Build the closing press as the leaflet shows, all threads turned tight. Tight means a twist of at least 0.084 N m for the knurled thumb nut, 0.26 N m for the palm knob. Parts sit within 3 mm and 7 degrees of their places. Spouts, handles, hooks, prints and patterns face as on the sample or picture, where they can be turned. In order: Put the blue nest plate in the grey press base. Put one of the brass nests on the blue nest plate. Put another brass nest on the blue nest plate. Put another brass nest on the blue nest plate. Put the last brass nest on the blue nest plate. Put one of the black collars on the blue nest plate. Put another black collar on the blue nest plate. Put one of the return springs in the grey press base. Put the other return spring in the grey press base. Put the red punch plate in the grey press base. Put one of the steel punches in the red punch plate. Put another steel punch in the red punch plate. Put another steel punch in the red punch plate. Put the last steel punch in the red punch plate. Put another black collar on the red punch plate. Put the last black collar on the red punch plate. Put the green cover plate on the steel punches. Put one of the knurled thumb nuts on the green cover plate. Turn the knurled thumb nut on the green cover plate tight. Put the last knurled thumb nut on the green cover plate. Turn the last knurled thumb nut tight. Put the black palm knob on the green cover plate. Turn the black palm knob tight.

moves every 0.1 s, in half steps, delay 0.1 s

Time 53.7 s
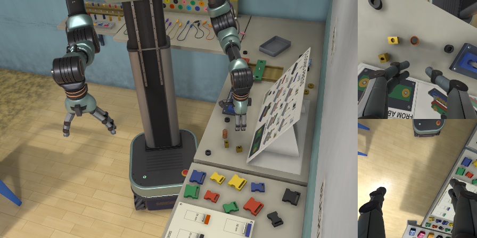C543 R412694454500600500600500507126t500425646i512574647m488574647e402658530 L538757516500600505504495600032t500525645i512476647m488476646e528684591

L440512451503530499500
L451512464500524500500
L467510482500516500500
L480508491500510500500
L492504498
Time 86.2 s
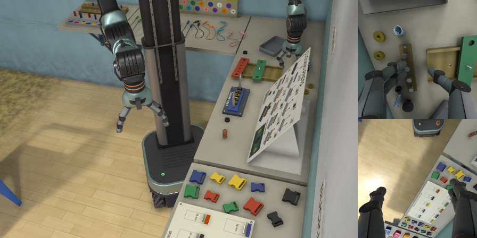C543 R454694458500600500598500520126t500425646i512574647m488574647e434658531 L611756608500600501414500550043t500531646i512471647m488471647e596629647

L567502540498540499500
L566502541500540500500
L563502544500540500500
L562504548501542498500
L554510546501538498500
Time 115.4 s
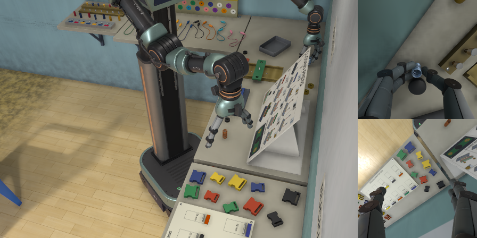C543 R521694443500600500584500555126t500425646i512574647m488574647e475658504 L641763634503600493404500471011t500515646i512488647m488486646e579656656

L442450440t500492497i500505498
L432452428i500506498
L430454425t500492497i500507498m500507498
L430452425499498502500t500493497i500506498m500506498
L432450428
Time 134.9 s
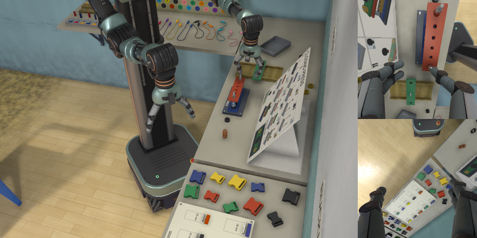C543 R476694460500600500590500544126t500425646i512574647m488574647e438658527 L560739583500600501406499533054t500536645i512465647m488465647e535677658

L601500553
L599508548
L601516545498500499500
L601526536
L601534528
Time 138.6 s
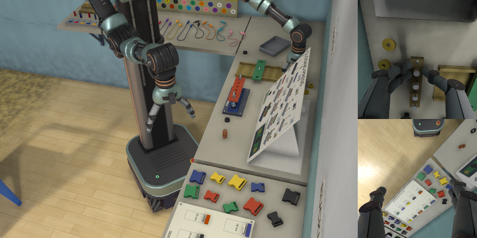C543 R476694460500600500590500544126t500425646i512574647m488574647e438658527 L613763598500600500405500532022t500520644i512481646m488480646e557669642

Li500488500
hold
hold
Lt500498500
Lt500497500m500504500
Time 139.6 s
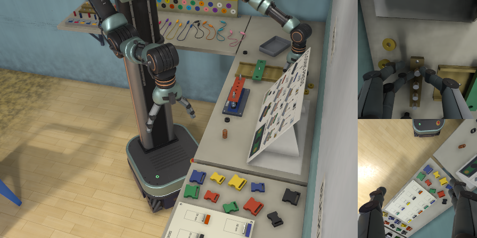C543 R476694460500600500590500544126t500425646i512574647m488574647e438658527 L614763598500600500405500532017t500512646i512468647m488488648e557669642

hold
hold
L497484501
L495468502
L484444505
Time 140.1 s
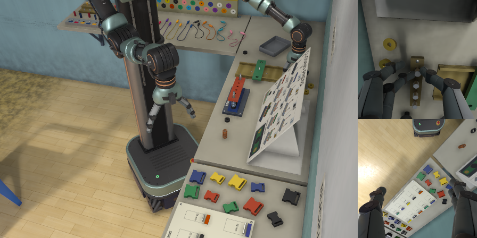C543 R476694460500600500590500544126t500425646i512574647m488574647e438658527 L614762598500600500405500532017t500513645i512468647m488489647e557669643

L468430505
L442426506
L415432505
L399440501
L394444494
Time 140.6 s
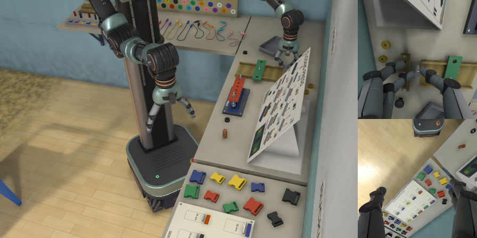C543 R476694461500600500590500544126t500425646i512574647m488574647e438658527 L600745599501600500405500533017t500513645i512468647m488489647e559660660

L393450487
L396456481
L395460474
L395462467
L397470459
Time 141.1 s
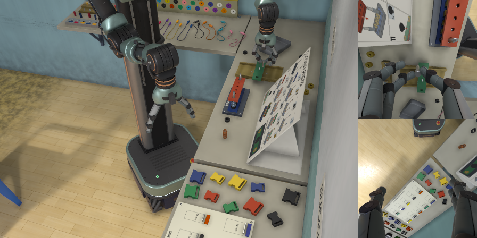C543 R476694460500600500590500544126t500425646i512574647m488574647e438658526 L573734594500600500405500533017t500513645i512468647m488489647e557655670

L400478454
L405494449
L418508450
L440526460
L460538473
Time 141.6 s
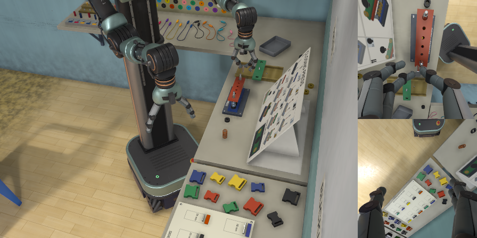C543 R476694460500600500590500544126t500425646i512574647m488574647e438658527 L550732582500600500405500532017t500513645i512468647m488489647e530678660

L479536488
L493524496
L499512502
L499504502
hold
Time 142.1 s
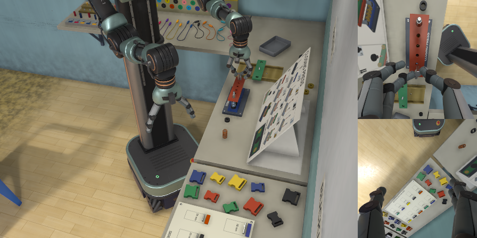C543 R476694460500600500590500544126t500425646i512574647m488574647e438658527 L546739579500600500405500532017t500513645i512468647m488489647e517683653

hold
hold
hold
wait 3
L501498503
hold
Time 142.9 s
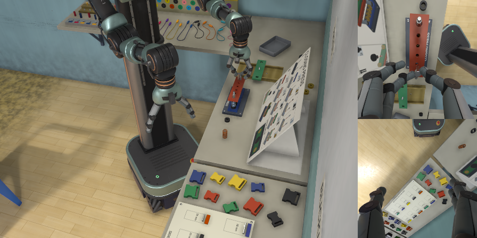C543 R476694460500600500590500544126t500425646i512574647m488574647e438658527 L546739579500600500405500532017t500513645i512468647m488489647e517683654

L499500502
hold
hold
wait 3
L500502500503500499500
L498506499
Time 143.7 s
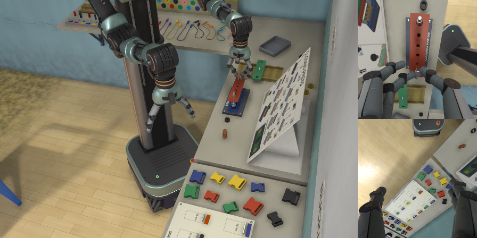C543 R476694460500600500590500544126t500425646i512574647m488574647e438658527 L546740579500600500405500532017t500513645i512468647m488489647e518683654

L498508499504500497500
L498510499504500497500
L500512500
L499512502
L499510502
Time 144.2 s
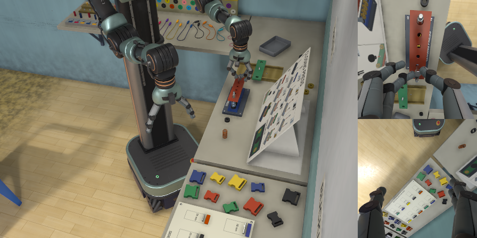C543 R476694460500600500590500544126t500425646i512574647m488574647e438658527 L547743579501600503405500532017t500513645i512468647m488489647e515684651

L498510503
hold
hold
hold
L499510502
L499522502
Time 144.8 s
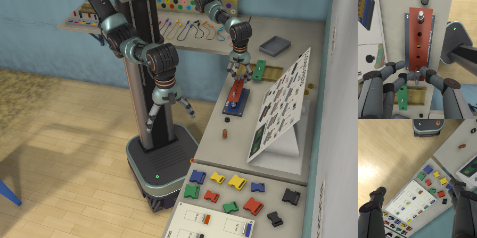C543 R476694460500600500590500544126t500425646i512574647m488574647e438658527 L547745579501600503405500532017t500513645i512468647m488489647e515684651

L497526501
L497520501
L497512501
hold
Lt500499501m500499500
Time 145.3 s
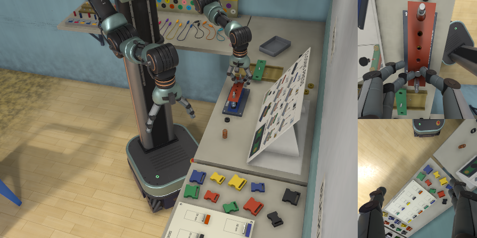C543 R476694460500600500590500544126t500425646i512574647m488574647e438658527 L547750579501600503405500532017t500513645i512468647m488489647e514685650

hold
Lm500499500
L499498502m500501500
Lt500501499i500499500
Lt500503499i500497500m500500499
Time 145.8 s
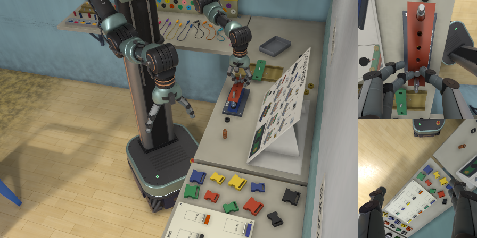C543 R476694460500600500590500544126t500425646i512574647m488574647e438658527 L547750579501600503405500532018t500513646i512468647m488487647e514685650

L499498502t500504499i500496500m500498499
L499488502t500504500m500497500
L501472503t500504500i500499500m500497500
L514452508t500507500i500503500m500491500
L532442516i500505500
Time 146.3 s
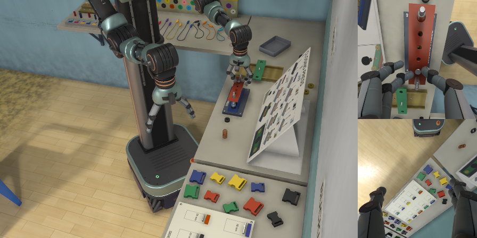C543 R476694460500600500590500544126t500425646i512574647m488574647e438658527 L547747579501600503405500532025t500517645i512464647m488485647e514684650

L563454526i500507500
L587476537t500502501i500507500
L601496540499500502500i500508500
L600508542i500507500
L597516540497500501500
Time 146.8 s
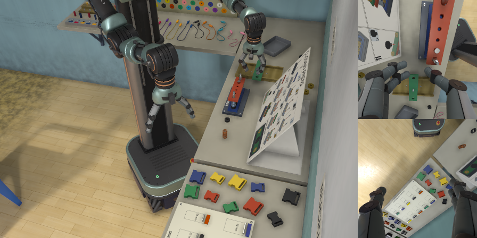C543 R476694460500600500590500544126t500425646i512574647m488574647e438658527 L564739586501600503405500533031t500523645i512472647m488477646e539674660

L597520540
L593524538
L597528540498500499500
L593530538
L592530540498500499500
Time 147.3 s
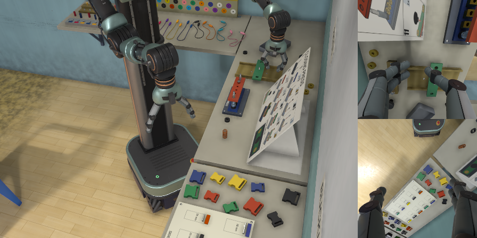C543 R476694460500600500590500544126t500425646i512574647m488574647e438658527 L590745596500600502405499532029t500523646i512477647m488477646e556662663

L585530536
L580530533498500499500
L563528526
L547524522
L526518515
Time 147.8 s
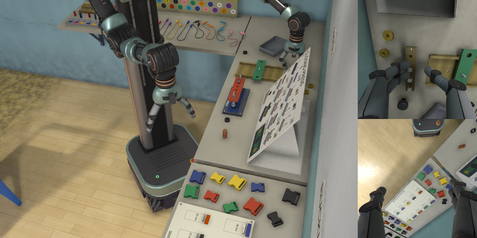C543 R476694460500600500590500544126t500425646i512574647m488574647e438658527 L612754604499600500405499532029t500523646i512477647m488477646e560662655

L514512508
L505506503
hold
hold
hold
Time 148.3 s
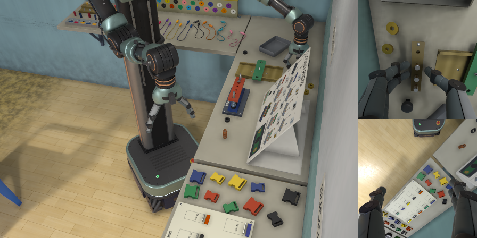C543 R476694460500600500590500544126t500425646i512574647m488574647e438658527 L617757606500600500405500532029t500523646i512477647m488477646e561664651

hold
hold
L497496501
hold
hold
L497496501
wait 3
L497504501
L497512501
L496522500
L496526500
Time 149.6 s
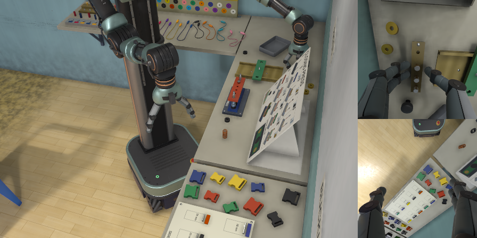C543 R476694460500600500590500544126t500425646i512574647m488574647e438658527 L617758606500600500405500532029t500523646i512477647m488477646e560664650

L497520501
L497512501
hold
hold
hold
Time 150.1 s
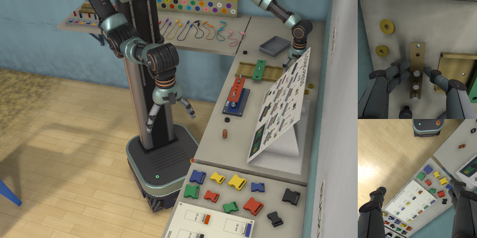C543 R476694460500600500590500544126t500425646i512574647m488574647e438658527 L617763606500600500405500532029t500523646i512477647m488477646e559667646

Lt500489500i500490500m500512500
hold
hold
hold
hold
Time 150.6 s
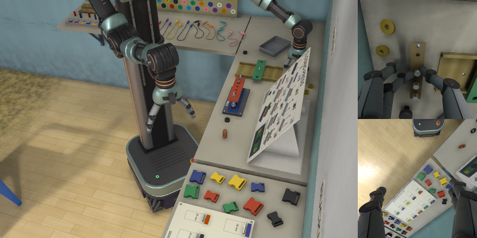C543 R476694460500600500590500544126t500425646i512574647m488574647e438658527 L617763606500600500405500532019t500514646i512468647m488487647e559667646

Lt500497499m500504500
Lm500505499
Lt500496498m500506499
Lt500495498m500507498
Lt500495497m500507497
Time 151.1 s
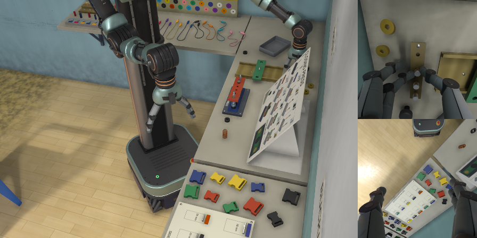C543 R476694460500600500590500544126t500425646i512574647m488574647e438658527 L617763606500600500405500532018t500513646i512467647m488488647e559667646

Lm500508496
hold
L497496501
L497484501
L496468500
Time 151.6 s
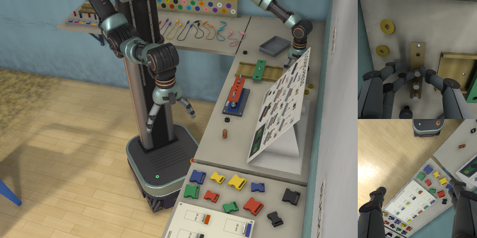C543 R476694460500600500590500544126t500425646i512574647m488574647e438658527 L617763606500600500405500532017t500512645i512467647m488489647e559667646

L484446496
L464432487
L436432476
L413444463
L402454457
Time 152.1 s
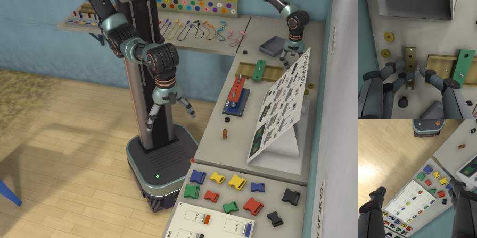C543 R476694461500600500590500544126t500425646i512574647m488574647e438658527 L608749602500600501405500532017t500512645i512467647m488489647e560661657

L397460454
L399466455
L399470455
L394470455
L394472455
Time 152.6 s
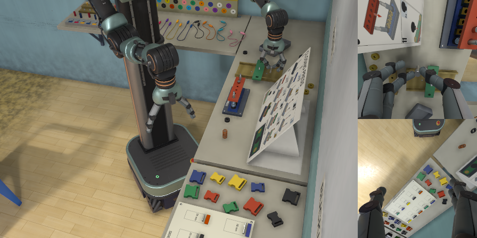C543 R476694460500600500590500544126t500425646i512574647m488574647e438658526 L582740590500600500405500532017t500512645i512467647m488489647e554663663

L395476454
L394480453
L399486455
L402492457
L421504465
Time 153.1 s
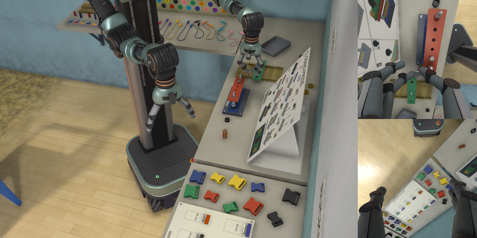C543 R476694460500600500590500544126t500425646i512574647m488574647e438658527 L555736578500600500405500532017t500512645i512467647m488489647e532679655

L438512475
L462518486
L482516495
L496510500
hold
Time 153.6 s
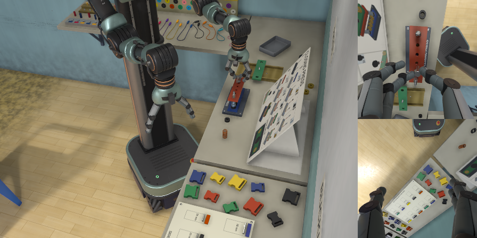C543 R476694460500600500590500544126t500425646i512574647m488574647e438658527 L544739573500600501405500532017t500512645i512467647m488489647e513686646

hold
hold
hold
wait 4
L501500503
hold
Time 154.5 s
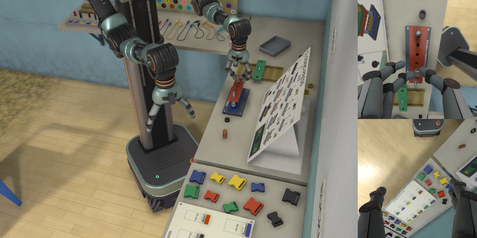C543 R476694460500600500590500544126t500425646i512574647m488574647e438658527 L544739573500600500405500532017t500512645i512467647m488489647e513686646

hold
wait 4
L497502498501502498500
L497506496
L497508496502500497500
L498510499503500495500
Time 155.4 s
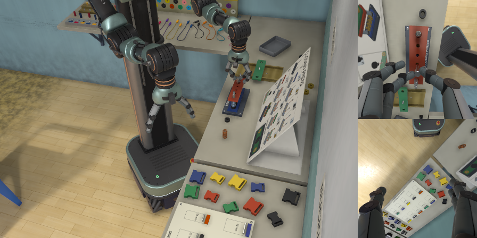C543 R476694460500600500590500544126t500425646i512574647m488574647e438658527 L544741573501600501406500533017t500512645i512467647m488489647e512686646

L497512501
L499512502
L499512502
L499510502
hold
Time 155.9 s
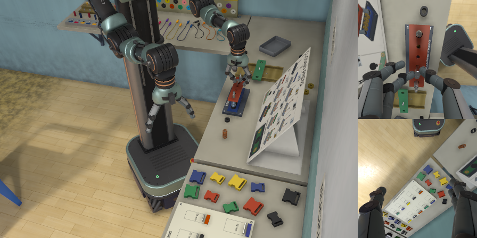C543 R476694460500600500590500544126t500425646i512574647m488574647e438658527 L544744573503600502406502533017t500512645i512467647m488489647e509686644

hold
hold
L497510501
L499522502
L499526502
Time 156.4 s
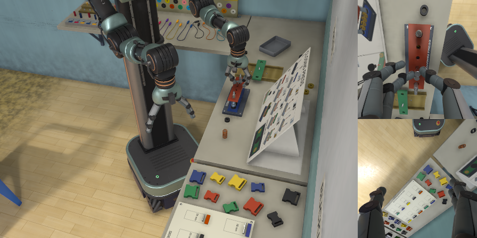C543 R476694460500600500590500544126t500425646i512574647m488574647e438658527 L544746573503600502406502533017t500512645i512467647m488489647e509686644

L499520502
L497510501
L497502501
Lt500500502m500501500
hold
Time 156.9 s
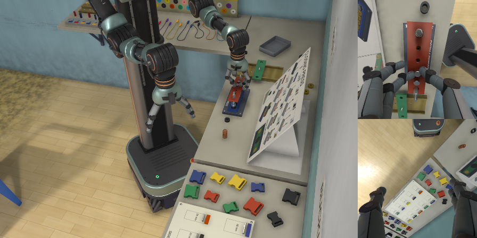C543 R476694460500600500590500544126t500425646i512574647m488574647e438658527 L544750573503600502406502533017t500512644i512467647m488488647e509686644

Lm500501500
Lt500501500
L499500502t500501499i500499500m500501499
Lt500503499i500497500m500499499
L499498502t500504499i500496500m500498499
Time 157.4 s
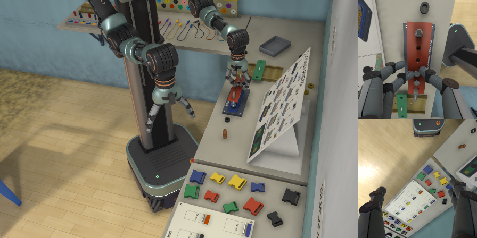C543 R476694460500600500590500544126t500425646i512574647m488574647e438658527 L544750573503600502406502533018t500512645i512467647m488487647e509686644

L499488502t500505500m500497500
L503474504t500504500i500499500
L518460512t500507500i500503500m500492500
L539454524t500507500i500506500
L566460539499500502500i500507500
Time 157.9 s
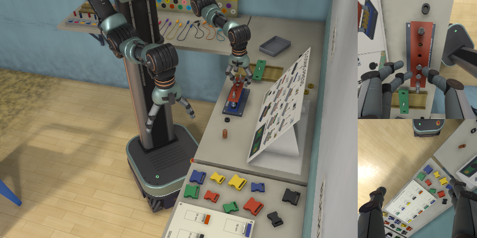C543 R476694460500600500590500544126t500425646i512574647m488574647e438658527 L547744574503600502406502533029t500519645i512465647m488482647e511686645

L583474548t500503501i500508500
L592486553i500508500
L595494555i500507500
L590500552497500501500
L592504553
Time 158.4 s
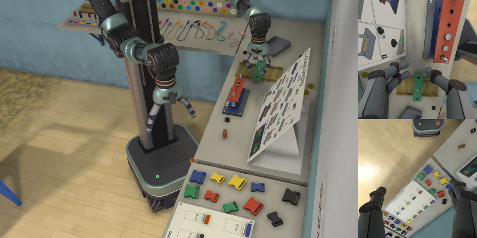C543 R476694461500600500590500544126t500425646i512574647m488574647e438658527 L569739586502600502406501533030t500524646i512476647m488477647e540674659

L590510552
L592516553
L590520552
L590524552499500502500
L587528553
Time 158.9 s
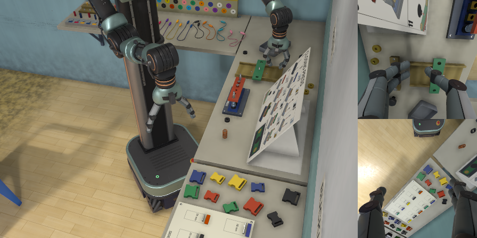C543 R476694460500600500590500544126t500425646i512574647m488574647e438658527 L593744600501600501406501533029t500524646i512477647m488477647e558657666

L583530548498500499500
L578534545
L569534541498500499500
L555532533
L541526525
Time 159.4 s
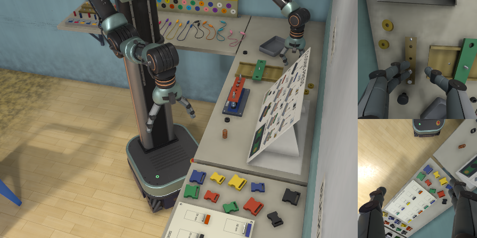C543 R476694460500600500590500544126t500425646i512574647m488574647e438658527 L614753611500600499406500533029t500524646i512477647m488477647e562657661

L523520517
L510514510
hold
L499500502
hold
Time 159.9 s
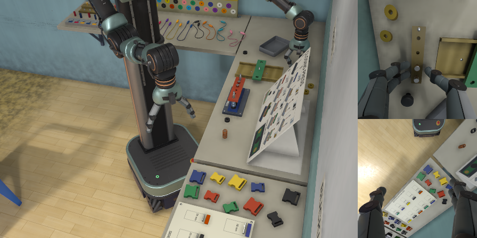C543 R476694460500600500590500544126t500425646i512574647m488574647e438658527 L620757614500600500406500533029t500524646i512477647m488477647e562660655

hold
hold
hold
L496496500
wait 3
L497496501
hold
hold
L499504502
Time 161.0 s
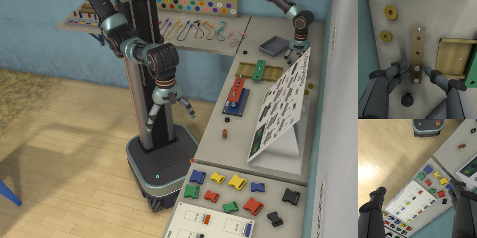C543 R476694460500600500590500544126t500425646i512574647m488574647e438658527 L619757614500600500406500533029t500524646i512477647m488477647e562660655

L498512503
L498520503
L499524502500500500500
L499520502
L497512501
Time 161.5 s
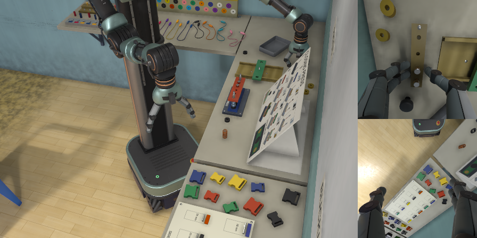C543 R476694460500600500590500544126t500425646i512574647m488574647e438658527 L620762614500600499406500533029t500524646i512477647m488477647e561663652

hold
hold
hold
hold
Lt500491500i500490500m500510500
L497498501t500489500m500511500
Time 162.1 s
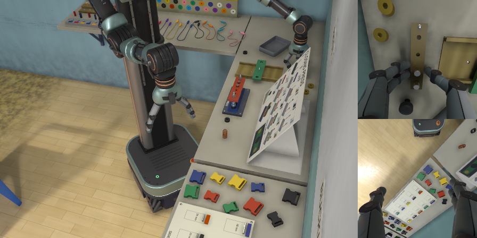C543 R476694460500600500590500544126t500425646i512574647m488574647e438658527 L620763615500600499406500533029t500524646i512477647m488477647e560664650

hold
hold
hold
Lt500498500m500503500
Lt500497499m500505499
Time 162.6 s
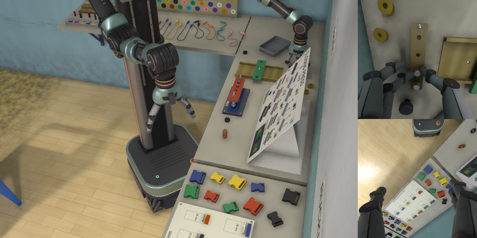C543 R476694460500600500590500544126t500425646i512574647m488574647e438658527 L620763614500600499406500533019t500514646i512467647m488487647e560664650

Lt500496499m500506499
Lt500495498m500507498
Lm500507498
Lt500495497m500508497
hold
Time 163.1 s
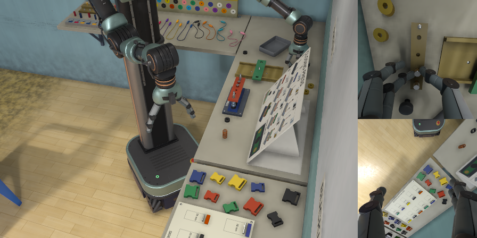C543 R476694460500600500590500544126t500425646i512574647m488574647e438658527 L620763614500600499406500533017t500512646i512467647m488488647e560664650

L497494501
L497484501
L496470500
L483448493
L469432483
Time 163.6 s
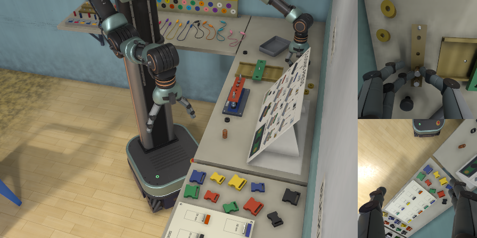C543 R476694460500600500590500544126t500425646i512574647m488574647e438658527 L619760614500600500406500533017t500512645i512467647m488489647e561663652

L441434467
L419446453
L406458446
L407462441
L403466440
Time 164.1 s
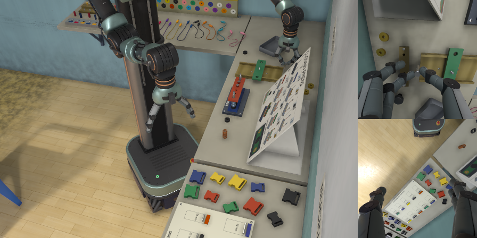C543 R476694460500600500590500544126t500425646i512574647m488574647e438658527 L602746604500600500406501533017t500512645i512467647m488489647e562655664

L404470442
L401472443
L402474441
L400476440
L402478441
